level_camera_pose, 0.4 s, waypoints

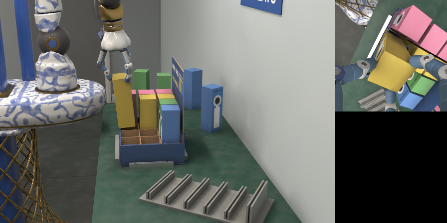R -151 312 1345, 9 99 12, 99 -10 10, 58, tips 0 -33 146, 34 19 147, -34 19 146. Base. Camera 569, 0 31 95, 100 0 0
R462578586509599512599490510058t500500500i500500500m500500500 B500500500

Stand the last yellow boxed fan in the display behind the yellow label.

R464578588511599512599488511043t500505499i486496497m514495497 B500501500
